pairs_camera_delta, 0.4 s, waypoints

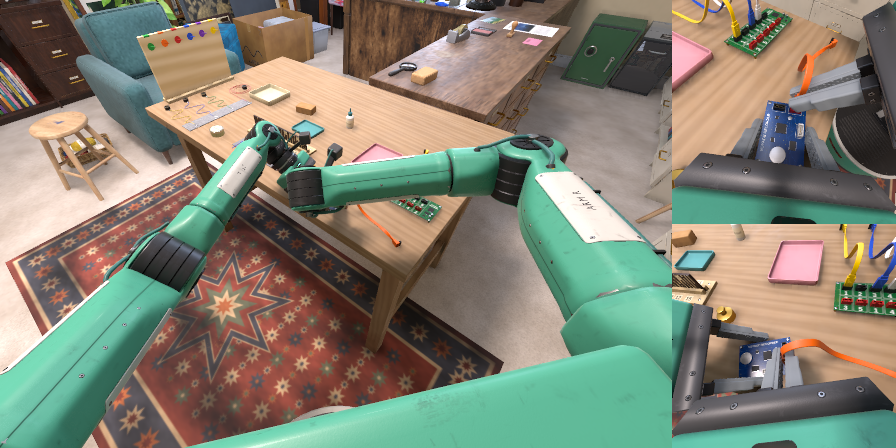R -3 -74 726, 24 -5 97, 94 26 -22, 5. L -35 -74 764, 69 63 36, -33 72 -61, 59. Camera 541, 0 -66 -75

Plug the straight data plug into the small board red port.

R: position x=+0 y=+7 z=+7 rotation rx=-0.2 ry=-0.4 rz=-0.9 grip=-5 | L: position x=+0 y=+6 z=+5 rotation rx=-0.1 ry=-0.6 rz=+0.5 grip=-10
